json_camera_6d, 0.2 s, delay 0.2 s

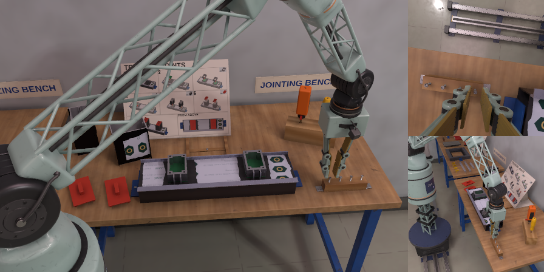R 417 110 1317, 3 79 61, -100 6 -3, 22. Base. Camera 993, -3 -79 -61
{"arm": {"position": [0.417, 0.110, 1.317], "rotation": [0.059, 0.608, -0.791, -0.998, 0.057, -0.030], "gripper": 0.022}, "base": [0.000, 0.000, 0.000]}

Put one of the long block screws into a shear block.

{"arm": {"position": [0.419, 0.124, 1.327], "rotation": [0.058, 0.609, -0.791, -0.998, 0.058, -0.029], "gripper": 0.022}, "base": [0.000, 0.000, 0.000]}
